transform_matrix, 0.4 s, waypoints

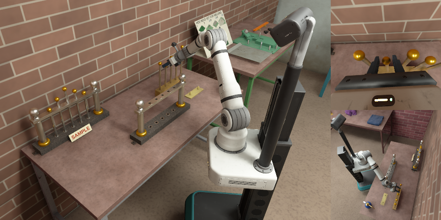R 449 -632 1008, 66 -39 -64, -50 -86 0, 37. Base. Camera 307 1081 1864, 7 -81 -58, -100 -9 1
matrix: 0.556 -0.503 0.662 0.449 -0.321 -0.865 -0.387 -0.632 0.766 0.003 -0.642 1.008; gripper: 0.037
base: 0.000 0.000 0.000

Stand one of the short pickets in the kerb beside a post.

matrix: 0.557 -0.503 0.661 0.449 -0.321 -0.864 -0.387 -0.632 0.766 0.003 -0.643 1.005; gripper: 0.000
